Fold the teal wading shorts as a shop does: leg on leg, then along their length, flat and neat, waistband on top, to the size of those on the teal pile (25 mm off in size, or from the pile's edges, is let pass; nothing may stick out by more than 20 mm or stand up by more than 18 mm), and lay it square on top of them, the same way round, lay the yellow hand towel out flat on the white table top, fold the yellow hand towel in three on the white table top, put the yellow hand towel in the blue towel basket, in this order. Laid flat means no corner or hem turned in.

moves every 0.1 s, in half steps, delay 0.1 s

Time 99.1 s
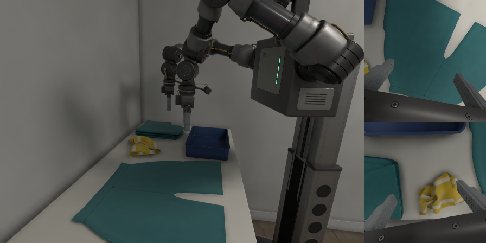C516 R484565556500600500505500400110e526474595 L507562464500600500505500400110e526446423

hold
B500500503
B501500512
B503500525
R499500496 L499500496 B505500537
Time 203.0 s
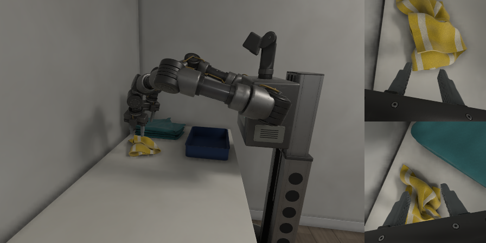C516 R448590573475596513581513557056e515503595 L445593522495593537597514480048e491512451

R480510509510464503500 L505504520500478494500
R479510507510462503500 L505504520499476492500
R479510507510462503500e500512513 L503506520497476492500
R479512507510462503500e499518515 L504506522498476494500
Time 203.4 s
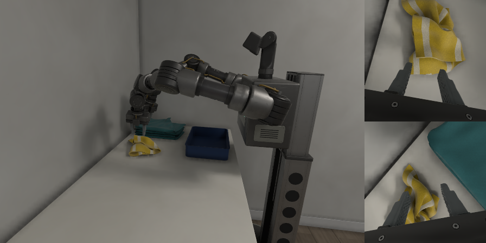C516 R444592575470595512561510578056e515504596 L446594526493594534600508497048e491514455

R480512509508462506500 L504506522498476494500
R477512508508462506500 L505506520500476494500
R479514505511462507500e500520519 L505508520498476494500
R480512503511464507500e498524518 L504508518498476494500
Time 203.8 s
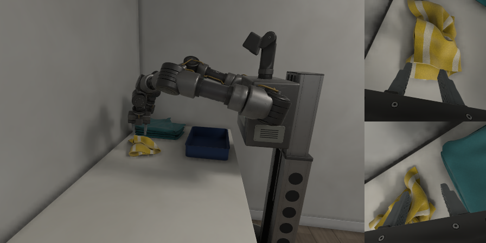C516 R439594576464593509539506592056e514507598 L447595530492594532599504513048e492515460

R482512504508468506500e499518515 L504506518498480494500
R487508505506476504500 L503504514499484496500
R490506501504482505500 L503504509499488498500
R496502499503490503500 L501502504
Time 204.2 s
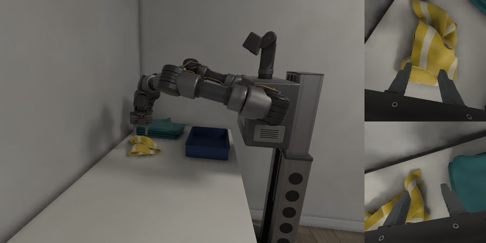C516 R436597577459591506518501598056e514511601 L448596534491595530596501527048e492517465

hold
hold
R500498500
hold
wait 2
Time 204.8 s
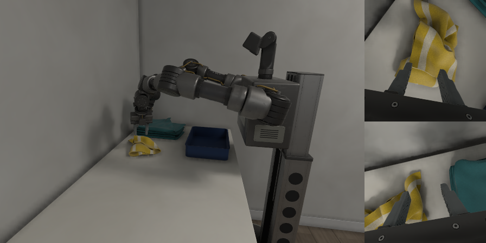C516 R435597577458591506513500599056e514511601 L448597534491595529595500530048e492518465

L499500496
hold
R501498497
hold
hold
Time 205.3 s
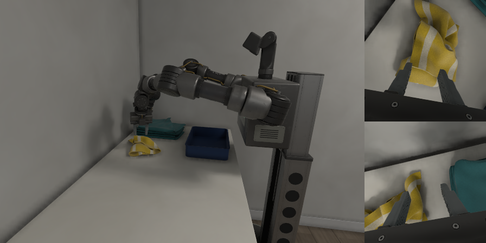C516 R435597577458591506513500599056e514511601 L447597534490595529595500530048e492518465

R500500500
L501502502
L501506504
L501512508
L502516512
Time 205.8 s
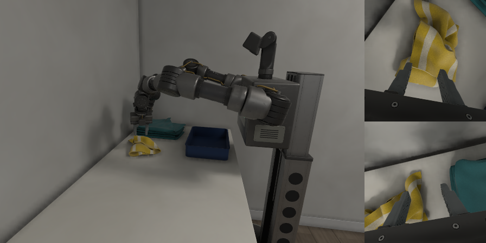C516 R435597577458591506513500599056e514511601 L448597534491595529595500530048e492518465

L503522514
L503528514
L500530511
L500530506
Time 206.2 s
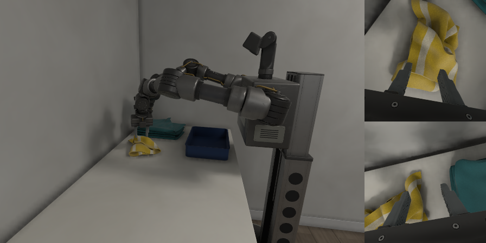C516 R435597577458591506513500599056e514511601 L448602537491595529595500530048e492521468

L501532504
L501534502
L500534500
L499534498
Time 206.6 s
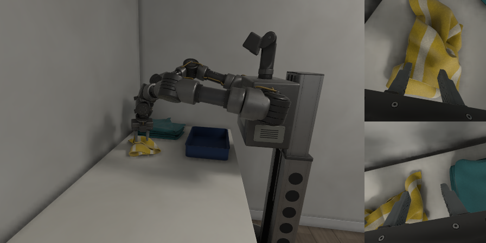C516 R435597577458591506513500599056e514511601 L448608538491595529595500530048e492525470

L499530498
L502528499
L502524499
L500518500
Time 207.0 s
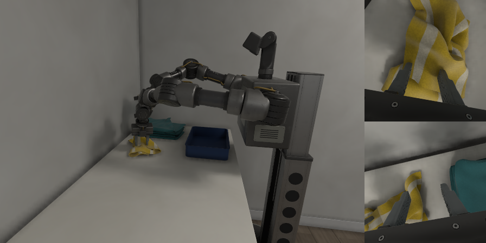C516 R435597577458591506513500599056e514511601 L448614537491595529595500530048e492529470

L500512500
hold
hold
hold
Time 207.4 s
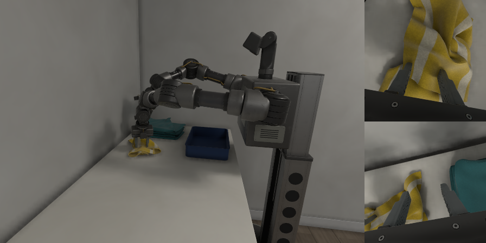C516 R435597577458591506513500599056e514511601 L448616537490595529595501530048e492531470

L500508500
L500510500
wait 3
L503506501501500497490
hold
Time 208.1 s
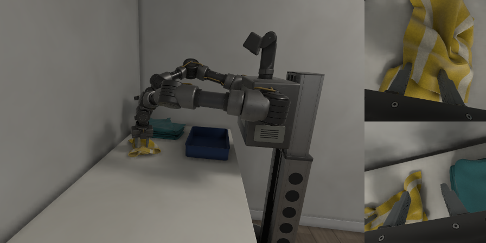C516 R435597577458591506513500599056e514511601 L448617537490595529595501530048e492531470

hold
hold
L502504499
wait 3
L503504501499500498490
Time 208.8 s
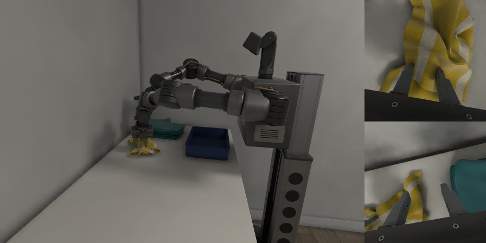C516 R435597577458591506513500599056e514511601 L448617537490595530595500530039e492531470

hold
hold
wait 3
L502504499500500500490
hold
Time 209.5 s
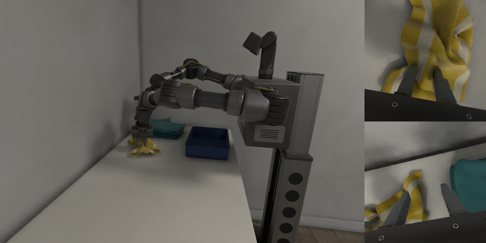C516 R435597577458591506513500599056e514511601 L448617537491595530595500530031e492531470

hold
hold
L500506500
L500506500499500498496
hold
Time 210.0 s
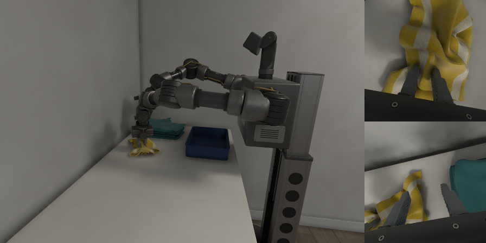C516 R435597577458591506513500599056e514511601 L448616537490595530595500530024e492531470

hold
L500506500500500500490
hold
hold
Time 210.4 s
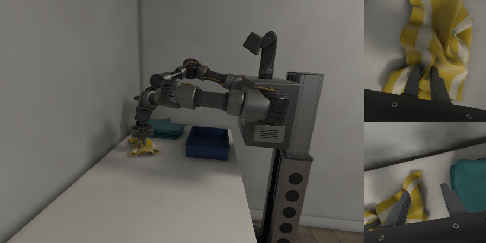C516 R435597577458591506513500599056e514511601 L448616538491595530595500530018e492531470

hold
L500500500500500500495
L500494500
L500494500
hold
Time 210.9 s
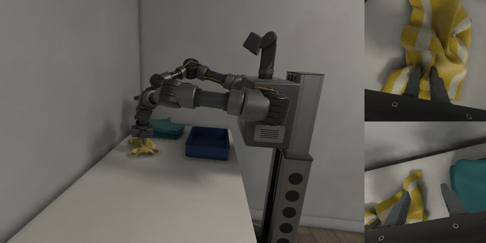C516 R435597577458591506513500599056e514511601 L448615538490595530595500530017e492530470

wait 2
L500500500500500500490
hold
L500498500
hold
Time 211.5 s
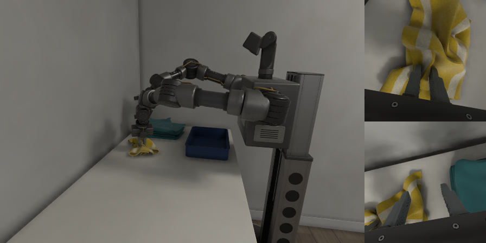C516 R435597577458591506513500599056e514511601 L448615538490595530595500530016e492530470

L500500500499500498494
L500500500499500498494
L500500500500500500494
hold
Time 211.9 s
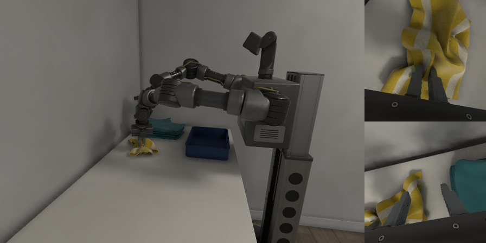C516 R435597577458591506513500599056e514511601 L448614537491595530595500530012e492530470

hold
hold
hold
L502496499
L501490497
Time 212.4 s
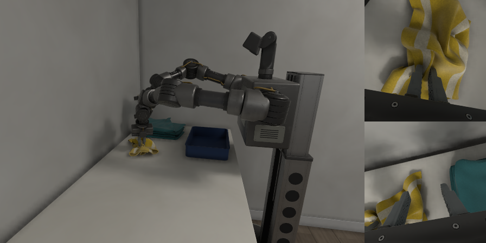C516 R435597577458591506513500599056e514511601 L448614537491595530595500530012e492530470

L502480495
L501472491
L501466491
L501466491
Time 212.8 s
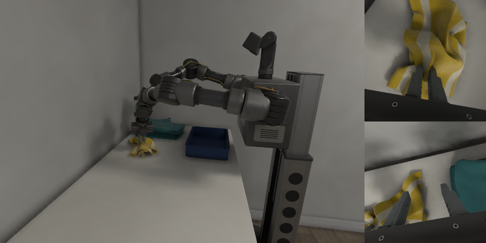C516 R435597577458591506513500599056e514511601 L448610536491595530595500530011e492527468

L502464493
L502466493
L502474493
L500482494
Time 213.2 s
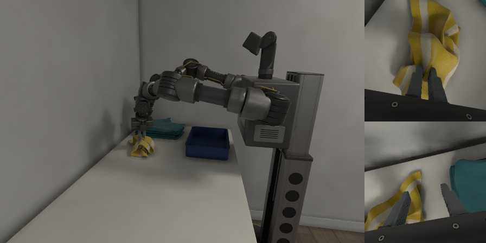C516 R435597577458591506513500599056e514511601 L448604535491595530595500530011e492523466

L501490497
hold
hold
hold
hold
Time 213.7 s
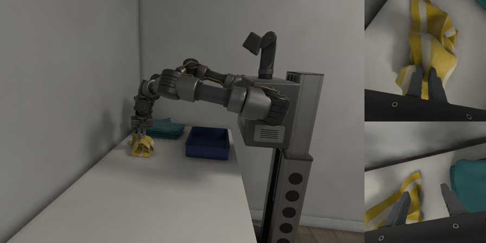C516 R435597577458591506513500599056e514511601 L448602534491595530595500530011e492521465

R501500497 L504498492
R504500494 L507496485
R506500487 L512494473
R509498482 L517492464
R512498479 L520490455
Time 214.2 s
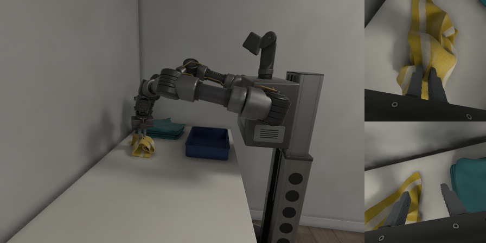C516 R436597576458591506513500599056e514510601 L450602532491595530595500530011e491520461

R513498476 L522490450
R516500473 L524492447
R515500471 L524494449
R517500469 L526496448
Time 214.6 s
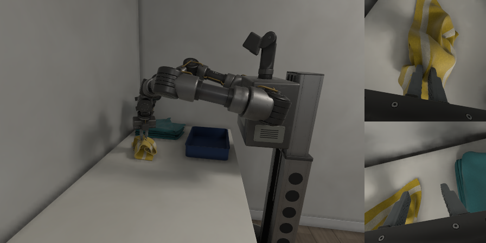C516 R438597571458591506513500599056e514510600 L454600523490595530595500530011e490518449

R517500469499500498500 L526498448
R518498466499500496500 L526500448497500499500
R520498465498500494500 L526500448495502498500
R521496463499500492500 L526500448492502496500
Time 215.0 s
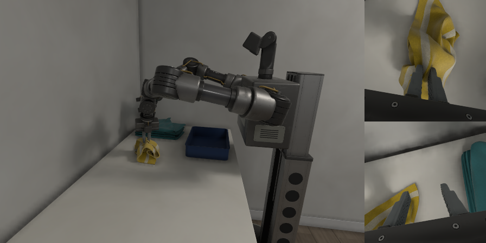C516 R441597566458591506513500599056e514509597 L458599514491595530595500530011e490516437

R523496462499500490500 L526500448490500497500
R524494460498500488500 L526502448490500497500
R524492460499500485500 L527504450488500496500
R523492462500500487500 L524504455488500496500
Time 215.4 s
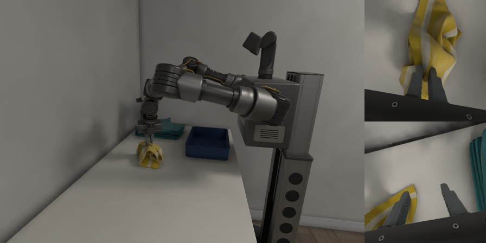C516 R446596558465593505513500599056e513508593 L464600502492597524595500530011e491515430

R520492465498500488500 L522504460490500497500e506484487
R516496473499500490500 L518502468492500496500e505488490
R512496481499500492500 L514502478493500498500
R507498489 L507502489
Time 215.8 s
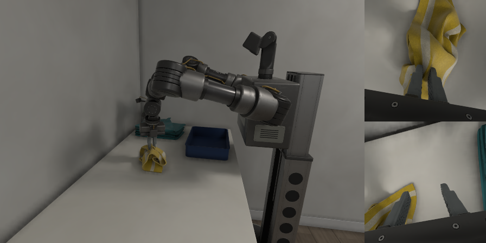C516 R450594551472596504513500599056e512507587 L468600494495598518595500530011e492512427

L502500495
hold
hold
hold
R501500497497504499488
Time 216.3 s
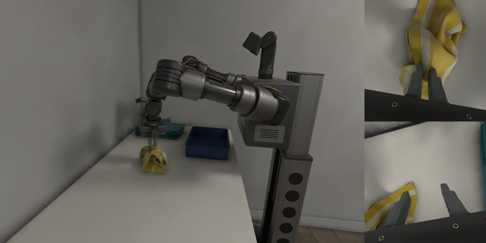C516 R450594550474597504513500599056e512507586 L469601493495599516595500530011e492512427

R501500496497510497500
R502502493497516497500
R503504490494522496500
R504506488492526496500 L500500500
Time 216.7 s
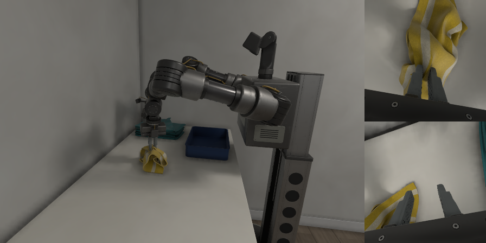C516 R451595549476597504521501598044e511507585 L469601493495599516595500530011e492512427

R504508488492530494500
R504508486494532494500e495508479
R504508486494532494500
R504510486494530496500
